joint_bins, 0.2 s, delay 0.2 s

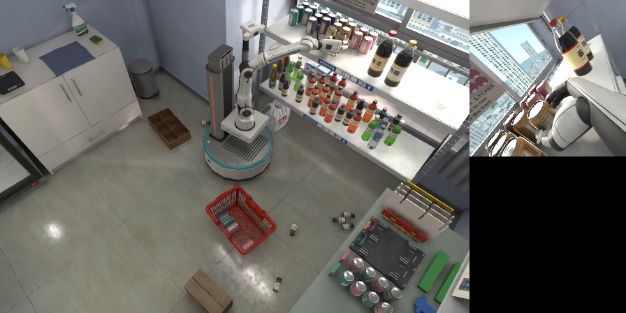R joints -40 -7 78 10 39 52, 478 493 1162, 1 96 -27, 100 -1 -1, 60, tips 21 26 176, 33 107 178, 9 107 178, -14 61 79, -31 60 72. Torso joints 96. Base. Camera 933 -1425 2333, -33 49 -81, 82 57 1

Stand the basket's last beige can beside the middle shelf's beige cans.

138 137 119 160 148 88 85 129 129 128 128 128 128 128 128 128 128 128 128 128 128 128 128 128 128 128
